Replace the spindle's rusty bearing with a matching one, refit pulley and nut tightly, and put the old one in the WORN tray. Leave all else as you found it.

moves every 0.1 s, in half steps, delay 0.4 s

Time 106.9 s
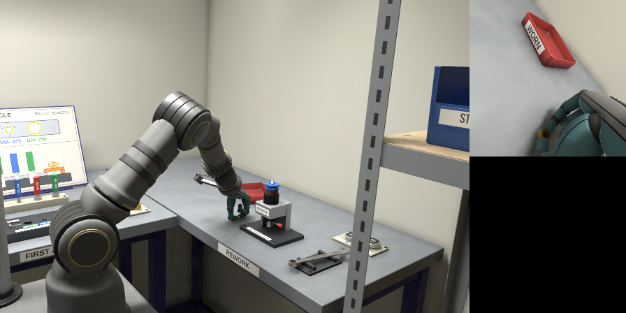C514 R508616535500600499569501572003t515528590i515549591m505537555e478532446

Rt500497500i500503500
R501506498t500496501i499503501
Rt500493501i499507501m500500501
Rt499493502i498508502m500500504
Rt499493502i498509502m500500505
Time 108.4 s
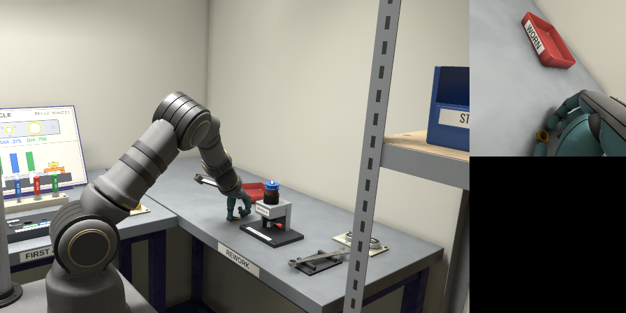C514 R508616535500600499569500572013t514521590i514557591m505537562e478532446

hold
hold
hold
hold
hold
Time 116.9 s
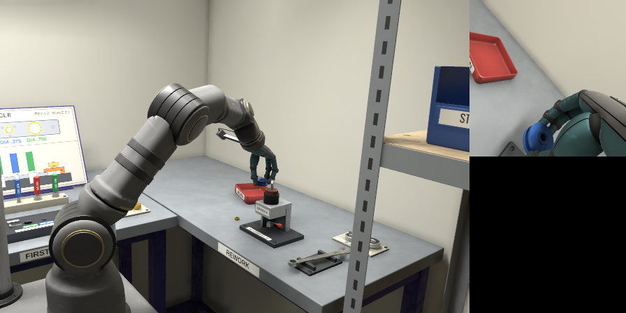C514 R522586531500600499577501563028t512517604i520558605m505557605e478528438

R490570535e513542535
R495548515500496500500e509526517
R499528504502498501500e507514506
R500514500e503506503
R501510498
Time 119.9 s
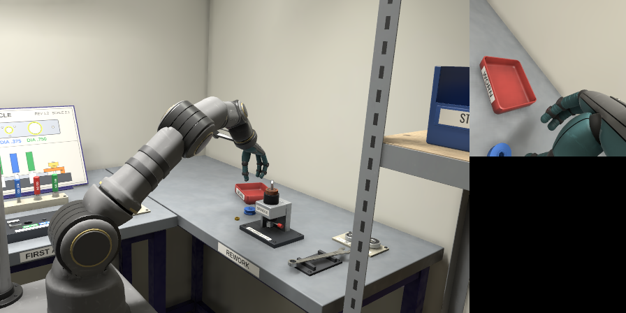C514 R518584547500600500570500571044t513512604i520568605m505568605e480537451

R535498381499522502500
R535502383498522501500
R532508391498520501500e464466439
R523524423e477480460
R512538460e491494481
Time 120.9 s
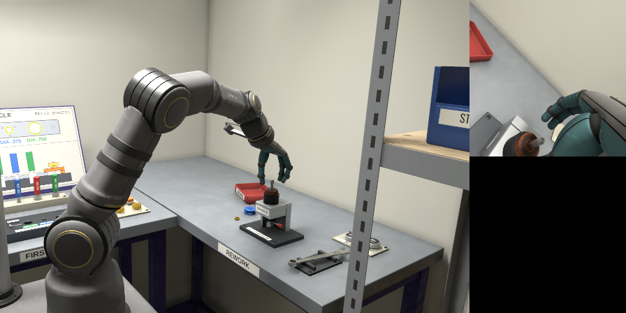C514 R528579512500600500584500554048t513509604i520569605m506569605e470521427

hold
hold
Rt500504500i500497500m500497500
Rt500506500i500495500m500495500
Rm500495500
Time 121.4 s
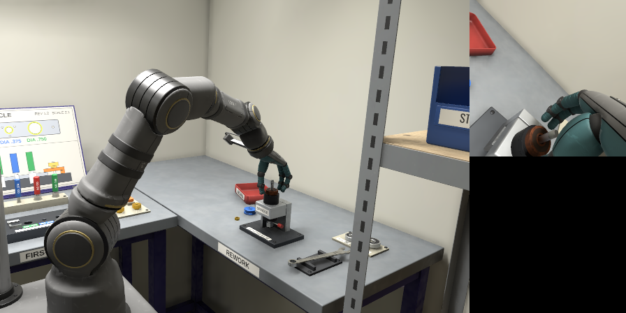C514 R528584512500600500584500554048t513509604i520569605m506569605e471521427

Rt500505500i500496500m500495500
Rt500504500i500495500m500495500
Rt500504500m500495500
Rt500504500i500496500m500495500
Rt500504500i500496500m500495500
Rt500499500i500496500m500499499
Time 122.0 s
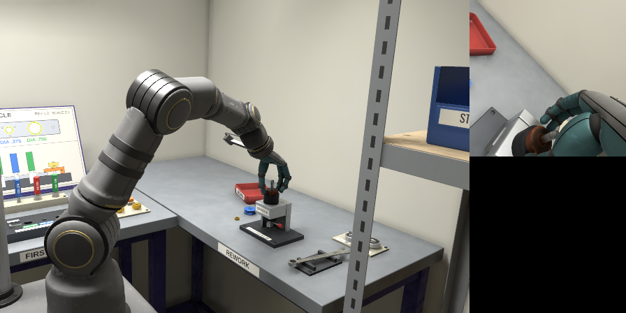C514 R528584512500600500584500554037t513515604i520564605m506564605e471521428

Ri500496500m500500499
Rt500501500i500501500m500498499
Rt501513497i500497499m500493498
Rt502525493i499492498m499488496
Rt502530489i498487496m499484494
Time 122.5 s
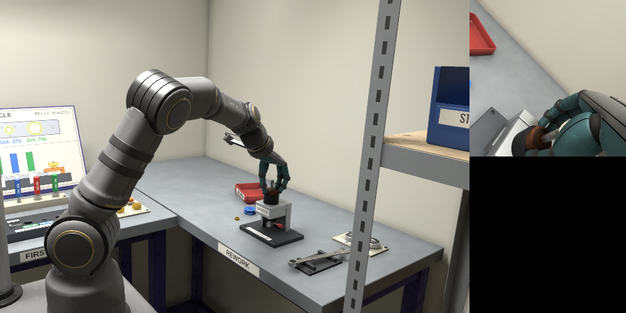C514 R528584512500600500584500554029t513517605i520558605m506560606e471521428

Rm499483494
R502496499
R502492499t503528490m500482493
R502488499i499488496
R502484499m500486494
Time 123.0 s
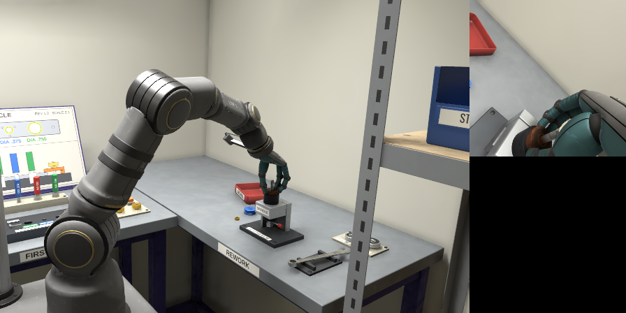C514 R528584512500600500584500554026t513519604i520557605m505560605e471521428

R502480499
R501474498
R501468498
R501466498
R502466501
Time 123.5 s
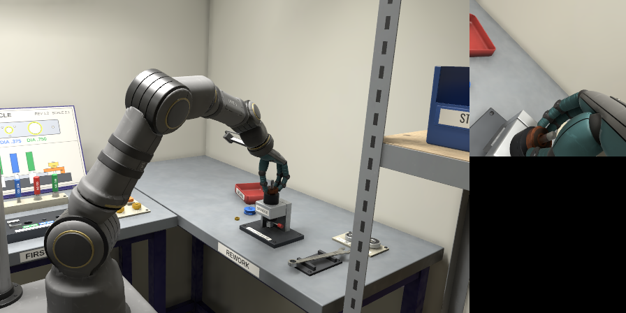C514 R528583512500600500584500554024t513520604i520556605m506557605e471521427

R502466501
R500468500
R501468498
R501478498
hold
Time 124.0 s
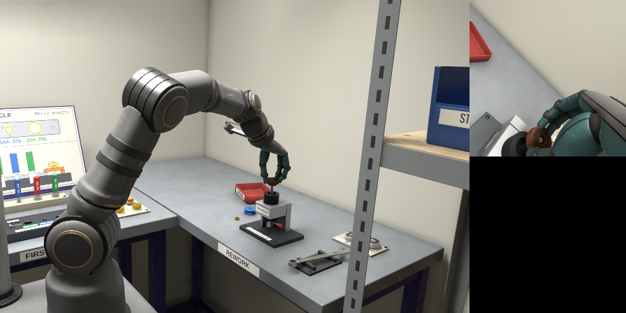C514 R528577512500600500584500554024t513520604i520556605m506557605e470521427

hold
hold
R498510543506492493500
R495522586514482488500
R492538619517474484500
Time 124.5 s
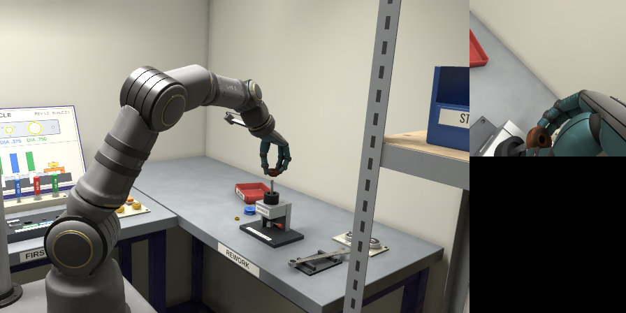C514 R528571511500600500584500554024t513520604i520556605m506557605e469520427

R490548626520472483500
R490554626520472481500e541542560
R490554626522472482500
R490556626522472482500
R490556626522472482500
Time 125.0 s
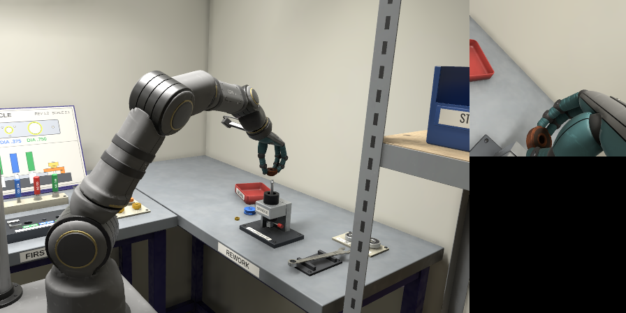C514 R528574523505600506580492560024t513520604i520556605m506557605e473523431

R490556626520472481500
R490556626520472481500
R490556626522472482500
R490556624522472482500
R492558610520474483500
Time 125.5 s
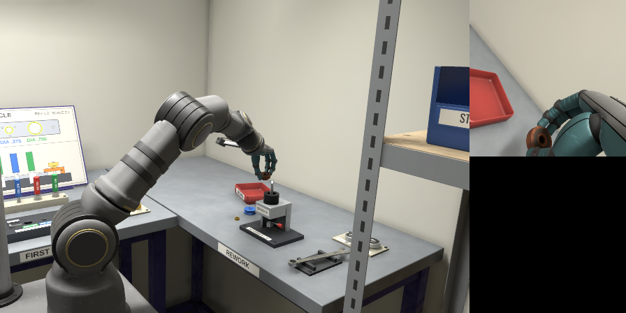C514 R526586550515596522564474572024t513520604i520556605m506557605e480533446

R495562588515480486500
R498564556511486491500e493584546
R500560527e494556527
R502544509e494530513
R502526501502500499500e498514508
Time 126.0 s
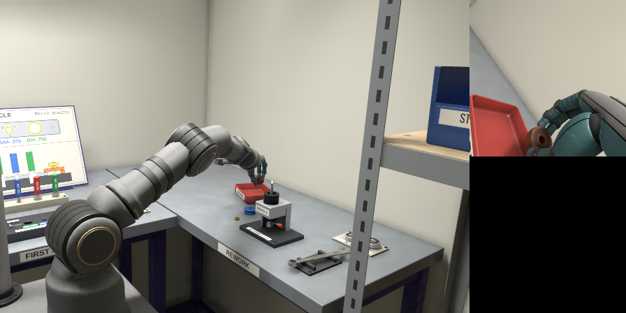C514 R523598577521590539544456578024t513520604i520556605m506557605e481551464

R502514499
R501508498t501522493i499491498m499489496
R501506498t500508499i500497500m500496499
Rt500499500i500501500m500501500
Rt500498500
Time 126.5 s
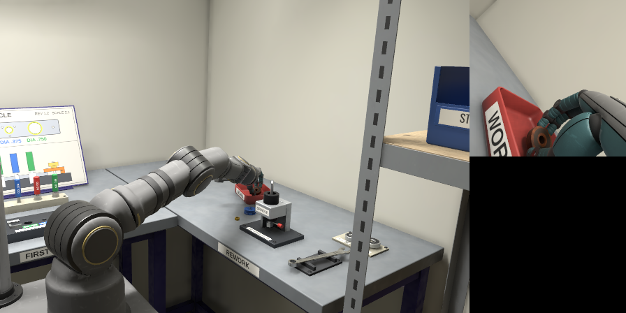C514 R523609584522587544538451578024t513520604i520556605m506557605e479563470

Rt500497500i499500499m500500499
Rt500495500i499501499m500500499
Rt500491501i500505500m500504500
Rt500487501i500509501m500508500
Rt499486501i500509501m499508500
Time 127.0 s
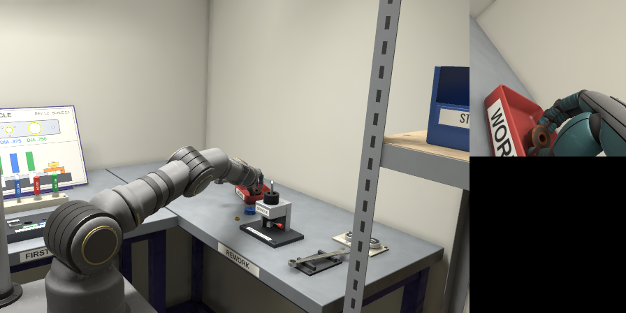C514 R523610584522587545538450578027t513520604i521559605m506560606e479563470

Rt499485501i500503500m499504500
Rt499485501m499500500
Rt499484501m500498500
Rt499484500
Rt499484500
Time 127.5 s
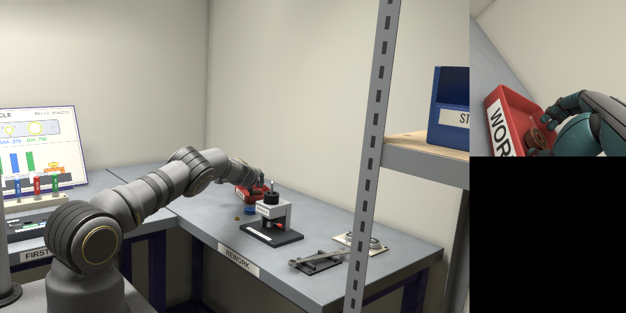C514 R523610584522587545538450578036t514519604i520568606m506568606e479563470

Rt499484499
Rt499484500
Rt499484500
Rt499484500
Rt499484499
hold
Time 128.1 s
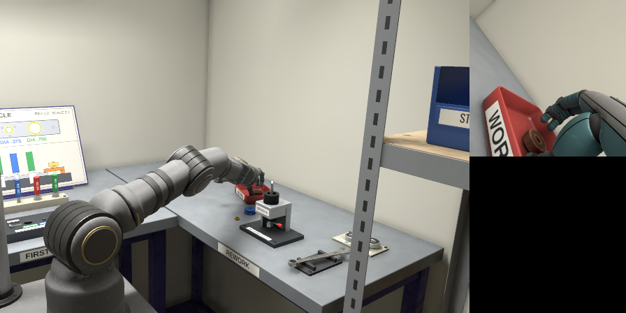C514 R523609584522586545538450578040t513514604i520567605m505567606e479563470

hold
R504472499t500482499i500502500m500503500
R511436493498502501500t500481499
R529422467496510505500m500502500
R548436435493520510500t500505500
R564464411490526514500t500513501
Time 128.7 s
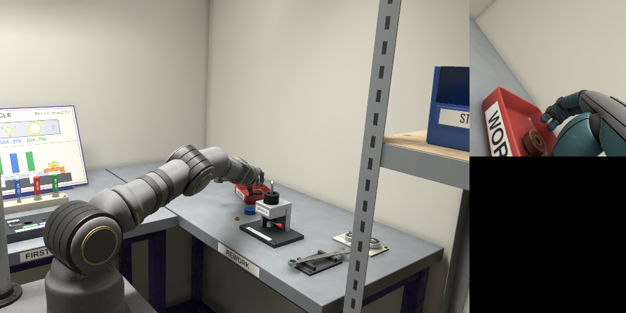C514 R523609584522587545538450578043t512512604i520567605m505567606e479562470

R572484398487530515500t501513501
R575494395487530515500
R575498395487532515500
R575498395487532517500e526478449
R575498395487530517500t500501500
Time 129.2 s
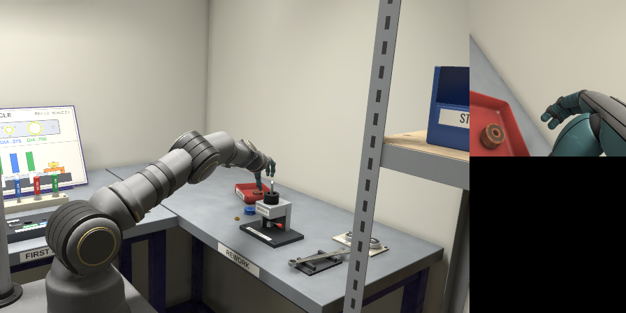C514 R531597573522590538549456575053t512504604i520569605m505570605e482554463

R575500395487530517500
R574500397487530517500
R574504397485532516500
R576506398485532514500
R577508396487530515500
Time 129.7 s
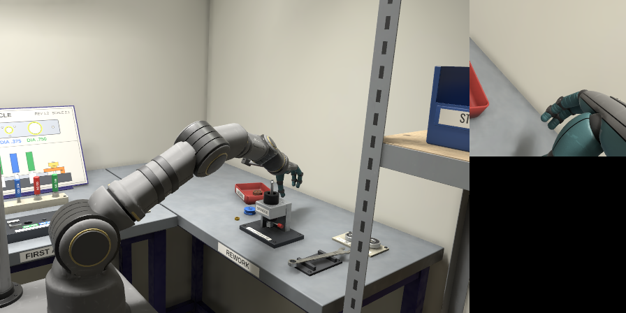C514 R547597551518595525570470565048t513509604i520569605m505570605e487546452

R574508397487530515500
R575508395487530515500
R574510397487532515500e525532487
R576510398487532517500
R573510401487530515500
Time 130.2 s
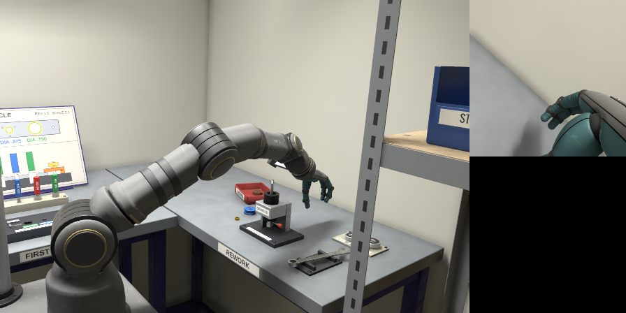C514 R563598529511599512585484550048t513509604i520569605m505570605e491546445

R550508429491520510500
R526504462494510505500
hold
hold
hold
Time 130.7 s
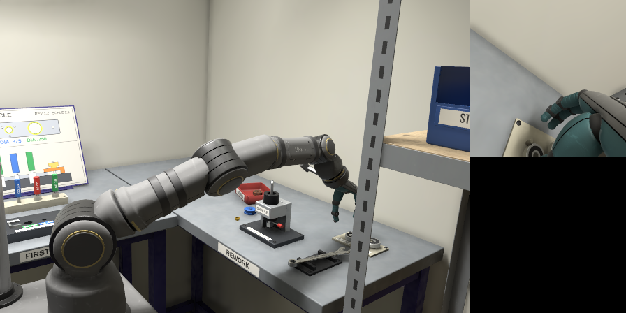C514 R579600507501600501595499530048t513509604i520569605m505570605e496553443

hold
hold
hold
R499498502
hold
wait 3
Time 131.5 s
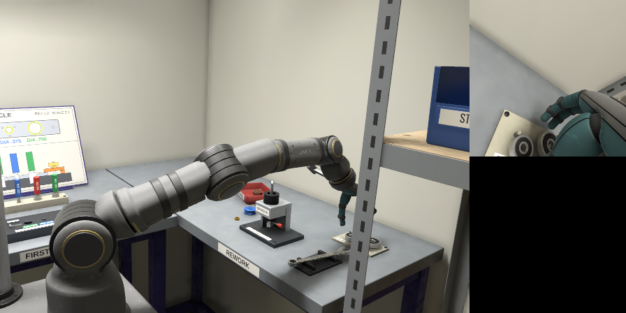C514 R581601504500600500596500527048t513509604i520569605m505570605e496555444

R499520498
R499540498
R499548496
R499540498
R499528498
R501520498
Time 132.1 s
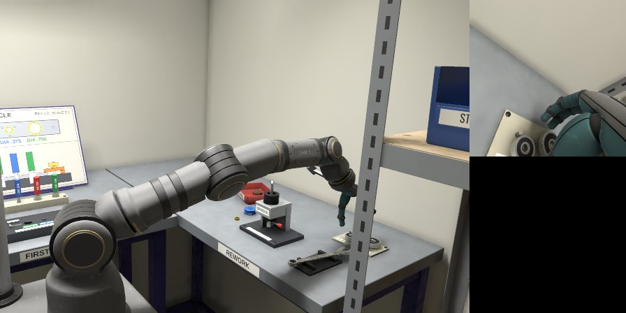C514 R580602505500600500596500527048t513509604i520569605m505570605e496555444

hold
hold
R500500500
Rt500503500i500497500m500497500
Rt500505500i500495500m500495500
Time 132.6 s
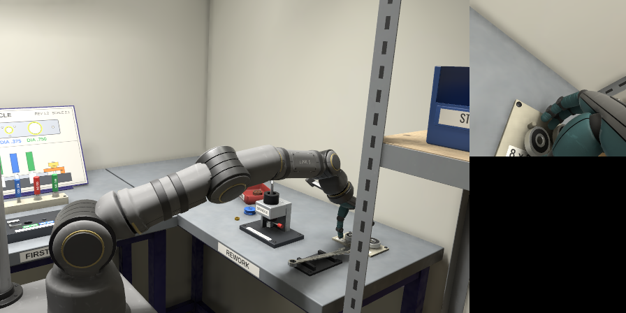C514 R580610504500600500596500527048t513509604i520569605m505570605e497556442

Ri500495500m500495500
Rt500505500i500495500m500495500
Rt500504500i500495500m500495500
Rt500504500i500495500m500494500
Rt499504500i500495500m500494500
Rt499504500i500495500m500494500
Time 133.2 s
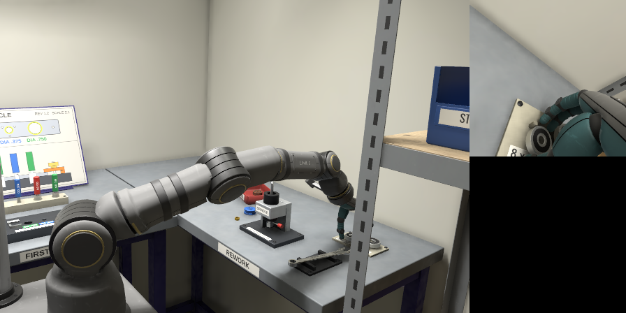C514 R580610504500600500596500528039t513513604i520565605m505565606e497556442

Rt500501500i500495500m500499500
Rt500499500i500495500
Rt501507498i499498499m500496498
Rt502520495i498493498m500490496
Rt503530490i498489496m499486494
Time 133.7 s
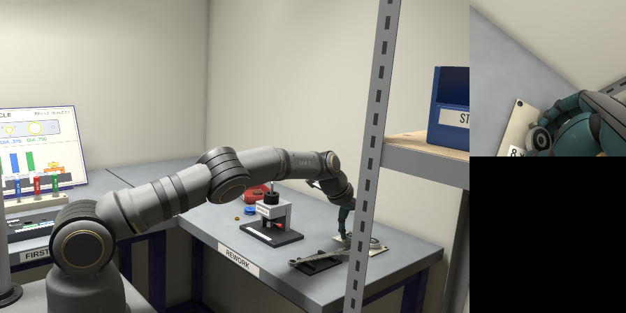C514 R580610504500600500596500528028t513517605i520557605m505558606e497556442

Rt503530490i498486496m499485494
Ri498486495
R500492500t502528490
R500484500m500485494
R500474500
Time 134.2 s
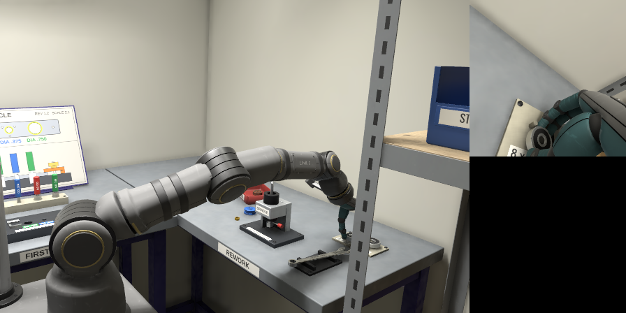C514 R580610504500600500596500527024t513520604i520556605m505557605e497556442

R501468498
R501466498
R500468500
R498478499
hold
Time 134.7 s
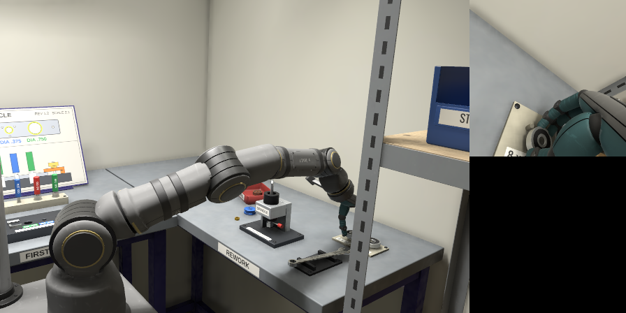C514 R580608504500600500596500528024t513519604i520556605m504556605e497556443

R501494498
hold
hold
hold
R467476505500496500500
